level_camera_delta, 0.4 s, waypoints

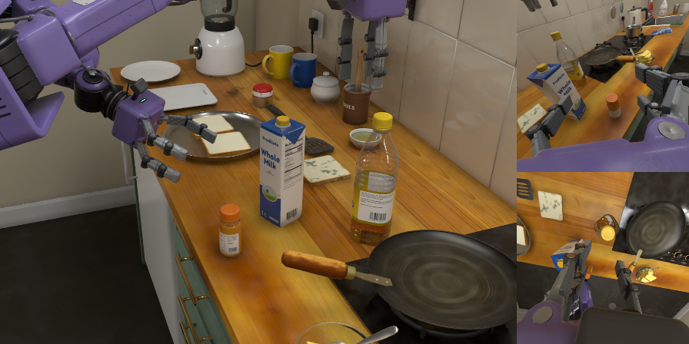R 197 397 1068, 1 100 0, 35 0 -94, 53. L -115 557 1065, 85 34 -39, -42 0 -91, 116. Camera 763, 0 49 87, 100 0 0

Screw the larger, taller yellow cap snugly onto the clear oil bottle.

R494496498500501501500 L500500500499500499500
